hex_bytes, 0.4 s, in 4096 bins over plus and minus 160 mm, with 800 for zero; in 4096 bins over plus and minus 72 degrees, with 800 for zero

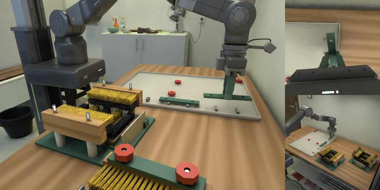R 261 232 564, 0 100 -1, -20 -1 -98, 23. Base. Camera 301, 0 38 92, 100 1 0

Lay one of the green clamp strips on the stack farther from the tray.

488A8D6B27DC7F583FE10800800800
